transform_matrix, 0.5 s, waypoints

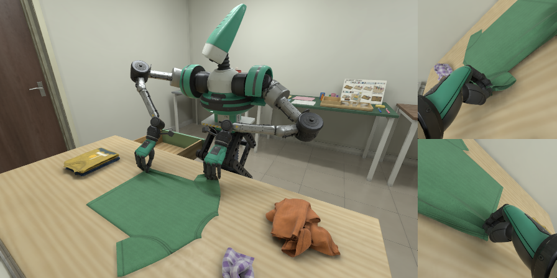R 489 -159 804, 0 1 -100, 100 1 0, 0, tips 16 54 119, 20 58 126, 3 52 124, -12 49 122, -28 51 109. L 405 144 822, 0 0 -100, -100 0 0, 0, tips 18 -48 121, 23 -59 127, 4 -52 124, -12 -49 122, -27 -50 110. Base. Camera 1004 519 1286, -78 -50 -38, -54 84 -1
right matrix: -0.005 1.000 0.001 0.489 1.000 0.005 0.005 -0.159 0.005 0.001 -1.000 0.804; gripper: 0.000; thumb: 0.016 0.054 0.119; index: 0.020 0.058 0.126; middle: 0.003 0.052 0.124; ring: -0.012 0.049 0.122; little: -0.028 0.051 0.109
left matrix: 0.000 -1.000 -0.004 0.405 -1.000 0.000 -0.001 0.144 0.001 0.004 -1.000 0.822; gripper: 0.000; thumb: 0.018 -0.048 0.121; index: 0.023 -0.059 0.127; middle: 0.004 -0.052 0.124; ring: -0.012 -0.049 0.122; little: -0.027 -0.050 0.110
base: 0.000 0.000 0.000

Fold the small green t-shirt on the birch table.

right matrix: -0.006 1.000 0.001 0.499 1.000 0.006 0.005 -0.158 0.005 0.001 -1.000 0.819; thumb: 0.020 0.074 0.107; index: 0.019 0.035 0.116; middle: 0.005 0.044 0.120; little: -0.028 0.050 0.109
left matrix: 0.000 -1.000 -0.006 0.436 -1.000 0.000 -0.001 0.144 0.001 0.006 -1.000 0.866; thumb: 0.020 -0.072 0.107; index: 0.020 -0.034 0.115; middle: 0.005 -0.046 0.120
